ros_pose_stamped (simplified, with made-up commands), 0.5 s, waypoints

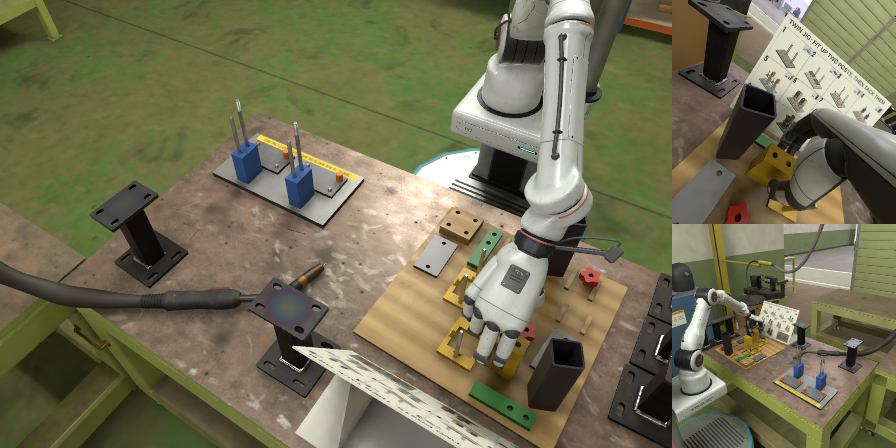R 738 270 94, 1 0 -100, 100 -5 1, 50, tips 21 31 177, 34 102 178, 9 102 178, -14 57 93, -30 55 85. Base. Camera 1274 324 981, -52 -40 -76, -57 82 -5
pose: {position: {x: 0.7375, y: 0.2696, z: 0.0935}, orientation: {x: 0.726, y: 0.688, z: 0.001, w: 0.003}}
gripper: {position: 0.0504}
thumb: {thumb_x: 0.0213, thumb_y: 0.0306, thumb_z: 0.1767}
index: {index_x: 0.0339, index_y: 0.1022, index_z: 0.1777}
middle: {middle_x: 0.0092, middle_y: 0.1025, middle_z: 0.1781}
ring: {ring_x: -0.0140, ring_y: 0.0574, ring_z: 0.0934}
little: {little_x: -0.0301, little_y: 0.0552, little_z: 0.0846}
base: {forward: 0.0000, left: 0.0000, turn_left: 0.000}

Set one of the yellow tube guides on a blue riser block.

pose: {position: {x: 0.7375, y: 0.2698, z: 0.0935}, orientation: {x: 0.726, y: 0.688, z: 0.001, w: 0.003}}
gripper: {position: 0.0301}
thumb: {thumb_x: 0.0213, thumb_y: 0.0426, thumb_z: 0.1767}
index: {index_x: 0.0339, index_y: 0.0918, index_z: 0.1777}
middle: {middle_x: 0.0092, middle_y: 0.0910, middle_z: 0.1781}
ring: {ring_x: -0.0142, ring_y: 0.0577, ring_z: 0.0933}
little: {little_x: -0.0297, little_y: 0.0552, little_z: 0.0846}
